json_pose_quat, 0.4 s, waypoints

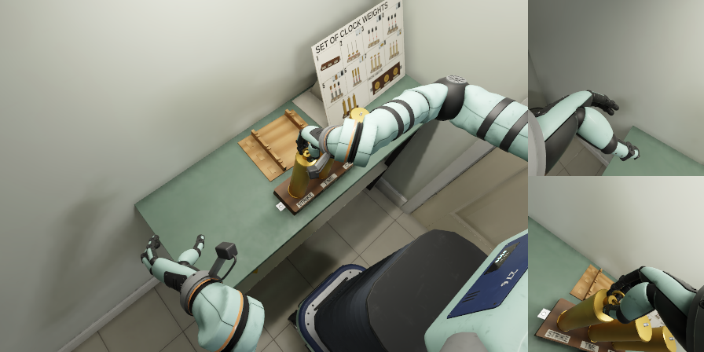R 480 4 243, 1 0 -100, 97 -25 0, 11, tips 13 26 104, 21 51 105, 5 50 105. L 469 352 321, 63 -44 -64, -58 -82 0, 66, tips 13 0 105, 20 -79 106, 5 -79 105. Base. Camera 265 337 866, 34 -31 -89, -65 -76 2
{"right": {"position": [0.480, 0.004, 0.243], "rotation": [0.001, 0.791, 0.611, 0.002], "gripper": 0.011, "thumb": [0.013, 0.026, 0.104], "index": [0.021, 0.051, 0.105], "middle": [0.005, 0.050, 0.105]}, "left": {"position": [0.469, 0.352, 0.321], "rotation": [0.127, 0.863, -0.274, 0.405], "gripper": 0.066, "thumb": [0.013, 0.000, 0.105], "index": [0.020, -0.079, 0.106], "middle": [0.005, -0.079, 0.105]}, "base": [0.000, 0.000, 0.000]}

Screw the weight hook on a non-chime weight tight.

{"right": {"position": [0.480, 0.003, 0.244], "rotation": [0.000, 0.591, 0.806, -0.001], "gripper": 0.017, "thumb": [0.013, 0.024, 0.104], "index": [0.021, 0.055, 0.105], "middle": [0.005, 0.054, 0.106]}, "left": {"position": [0.469, 0.351, 0.321], "rotation": [0.128, 0.863, -0.275, 0.404], "gripper": 0.067, "thumb": [0.012, 0.000, 0.105]}, "base": [0.000, -0.001, 0.000]}
